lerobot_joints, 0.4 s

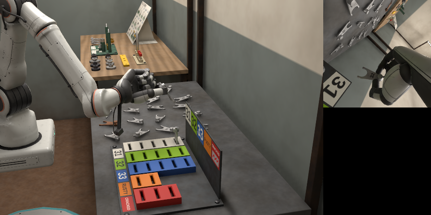R joints 45 13 126 64 102 92, 615 -160 213, 100 1 7, 0 99 -11, 8, tips 25 44 154, 26 83 156, 9 64 89, -14 61 79, -31 59 72. Torso joints 392. Base. Camera 311 -1409 665, 20 90 -38, 97 -23 -2
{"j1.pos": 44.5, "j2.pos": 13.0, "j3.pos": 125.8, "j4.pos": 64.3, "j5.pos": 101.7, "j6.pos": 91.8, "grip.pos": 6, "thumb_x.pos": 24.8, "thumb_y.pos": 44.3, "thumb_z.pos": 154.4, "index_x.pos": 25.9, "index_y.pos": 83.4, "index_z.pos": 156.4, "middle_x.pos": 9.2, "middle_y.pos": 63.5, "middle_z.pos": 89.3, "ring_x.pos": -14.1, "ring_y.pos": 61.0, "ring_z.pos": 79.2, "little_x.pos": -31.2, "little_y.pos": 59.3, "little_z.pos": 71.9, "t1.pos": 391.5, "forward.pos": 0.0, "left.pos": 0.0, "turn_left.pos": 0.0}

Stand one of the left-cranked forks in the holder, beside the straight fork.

{"j1.pos": 49.4, "j2.pos": 17.3, "j3.pos": 111.4, "j4.pos": 56.1, "j5.pos": 94.5, "j6.pos": 121.1, "grip.pos": 0, "thumb_x.pos": 26.8, "thumb_y.pos": 55.3, "thumb_z.pos": 149.4, "index_x.pos": 27.3, "index_y.pos": 73.8, "index_z.pos": 151.8, "middle_x.pos": 9.2, "middle_y.pos": 63.4, "middle_z.pos": 88.9, "ring_x.pos": -14.3, "ring_y.pos": 61.5, "ring_z.pos": 78.8, "little_x.pos": -30.3, "little_y.pos": 58.7, "little_z.pos": 72.8, "t1.pos": 391.5, "forward.pos": 0.0, "left.pos": 0.0, "turn_left.pos": 0.0}
